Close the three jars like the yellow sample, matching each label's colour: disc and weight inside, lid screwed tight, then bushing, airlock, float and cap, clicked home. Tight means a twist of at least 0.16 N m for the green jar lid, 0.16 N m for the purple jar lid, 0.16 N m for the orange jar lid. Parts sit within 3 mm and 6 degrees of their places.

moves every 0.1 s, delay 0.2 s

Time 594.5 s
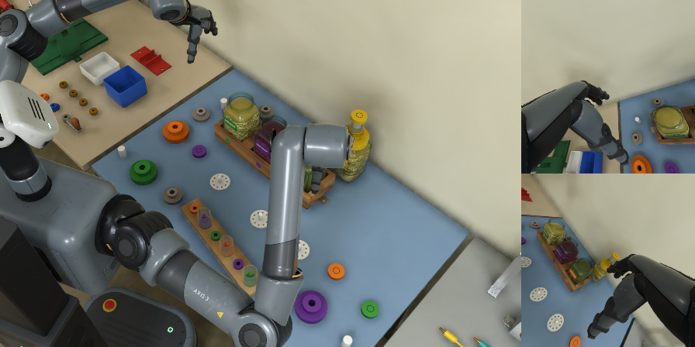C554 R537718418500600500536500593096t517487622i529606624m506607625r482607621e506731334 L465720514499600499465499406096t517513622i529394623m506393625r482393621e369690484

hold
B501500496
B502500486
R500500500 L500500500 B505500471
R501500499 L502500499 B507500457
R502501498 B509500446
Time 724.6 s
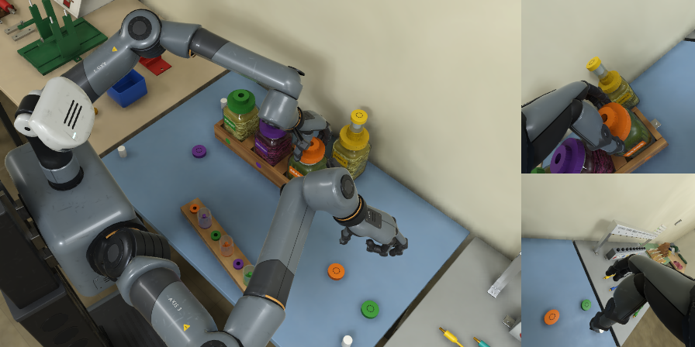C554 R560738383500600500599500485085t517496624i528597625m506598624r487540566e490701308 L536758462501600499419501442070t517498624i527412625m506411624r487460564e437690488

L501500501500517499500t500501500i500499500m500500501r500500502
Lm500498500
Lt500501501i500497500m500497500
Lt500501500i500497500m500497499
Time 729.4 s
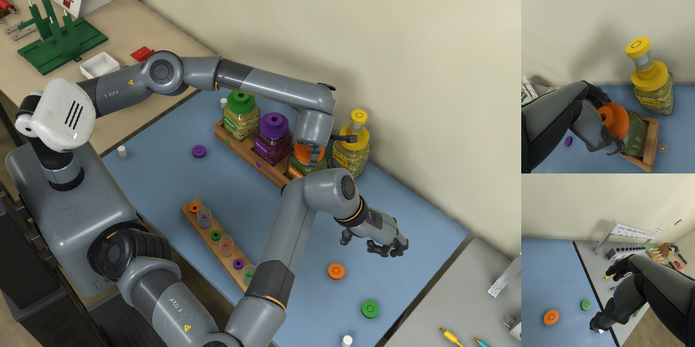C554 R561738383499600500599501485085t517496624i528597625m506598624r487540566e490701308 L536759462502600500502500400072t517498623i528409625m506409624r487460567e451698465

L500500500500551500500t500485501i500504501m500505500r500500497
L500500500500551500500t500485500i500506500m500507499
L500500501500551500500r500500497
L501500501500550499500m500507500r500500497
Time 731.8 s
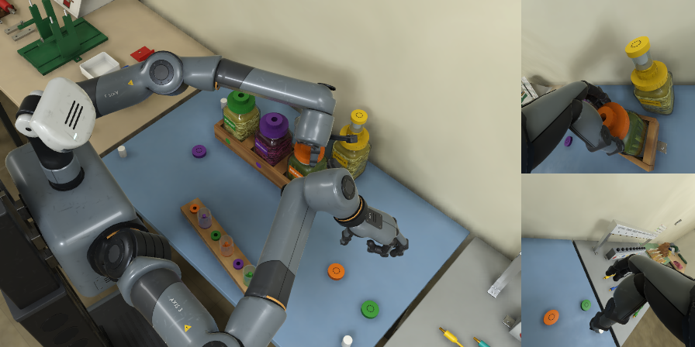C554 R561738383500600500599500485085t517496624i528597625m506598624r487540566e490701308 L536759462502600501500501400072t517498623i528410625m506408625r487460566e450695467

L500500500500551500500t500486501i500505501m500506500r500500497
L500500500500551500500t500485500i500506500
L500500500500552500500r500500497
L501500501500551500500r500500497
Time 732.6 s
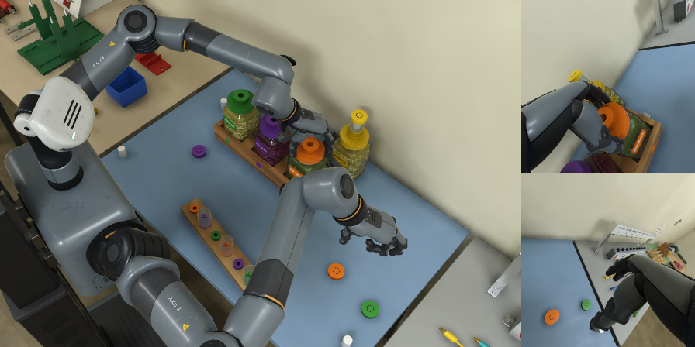C554 R560738383500600500599500485085t517496624i528597625m506598624r487540566e490701308 L536760461500600499402500481070t517497623i527411625m506410625r487460561e433696497

Lt499500500i500498500m500497500
L501500501500499500500t499500500i500497500m500497500
L500500501500497500500t500503500i501494500m500495500r500500501
L500500500500482500500t499504500i501494500m500495500r500500502e505482486
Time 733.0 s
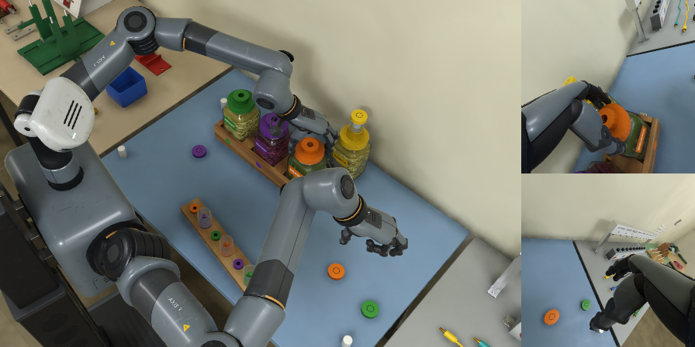C554 R560738383500600500599500485085t517496624i528597625m506598624r487540566e490701308 L536759461501600498400501491075t517501623i528410625m506408625r487460563e432698500

L500500500500463501500r500500503
L500499499500453500500t500501500
L500500499500450500500t500499500
L500500500500449500500
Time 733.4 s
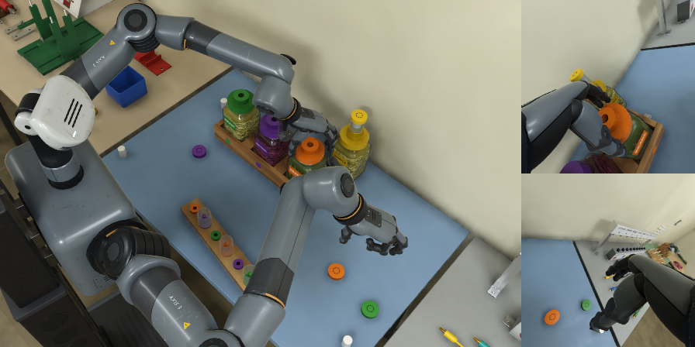C554 R560738384500600500599500485085t517496624i528597625m506598624r487540566e490701308 L536760462501600498407500463086t517505623i528403625m506403625r487460565e434692493

L499501501501449500500t500497500i500502500m500501500
L499501501501449501500t500494500i500505500m500505500
L499500500500450501500t500494500
L499500498500466500500t500499500i500505500m500505500
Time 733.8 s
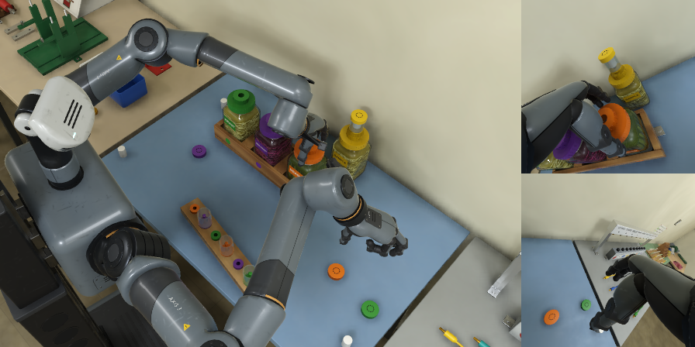C554 R560738383500600500599500485085t517496624i528597625m506598624r487540566e490701308 L536759462502600499458500409084t517504623i528403625m506402625r487460566e444690476

L499501499500489500500i500505500m500505500
L499501501500516500500i500505500m500505500
L499500500500538500500t500496500i500501500m500501500
L499499499500549500500t500491501i500501501m500501500r500500499
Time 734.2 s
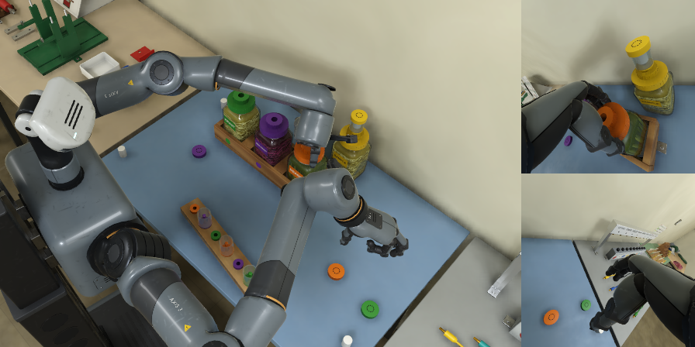C554 R561738383499600500599500485085t517496624i528597625m506598624r487540566e490701308 L536759462502600500505500400075t517500623i528409625m506408625r487460566e452698464

L500499498500551500500t500486501i500504501m500503500r500500497
L501499499500551500500t500486500i500507500m500505499
L501500500500551500500m500506499r500500497e475502541
L501500501500550499500r500500497
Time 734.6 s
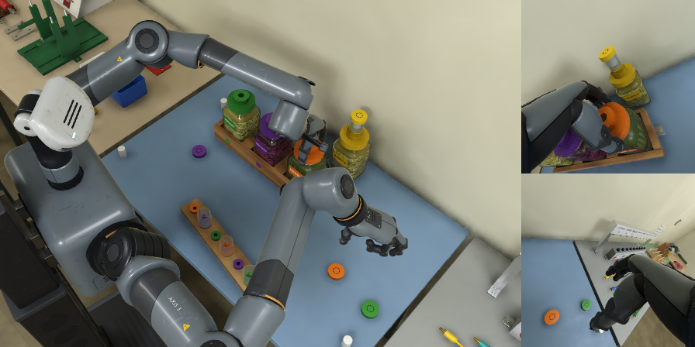C554 R560738383500600500599500485085t517496624i528597625m506598624r487540566e490701308 L536760462501600499443500418071t517497624i527411625m506409625r487460565e442689480

L501499500500548499500r500500497
L501498501500534499500t501486500r500500497
L502498502499515499500
Lr500499497
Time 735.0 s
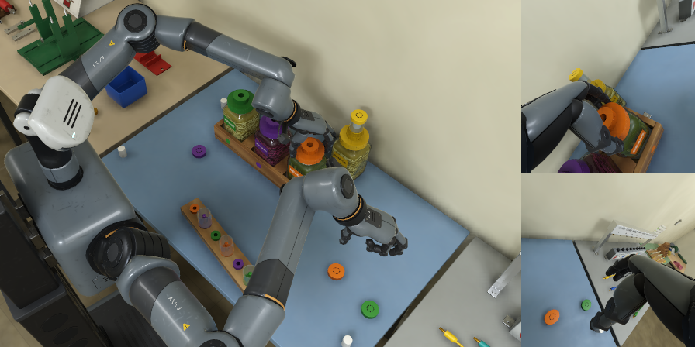C554 R560738383500600500599500485085t517496624i528597625m506598624r487540566e490701308 L536760461500600499402500479070t516498623i527412625m506410624r487460561e433694496

hold
hold
L501499501500499500500t501487501i500505500m500504500r500499499
Lt500494500i500502500m500502500
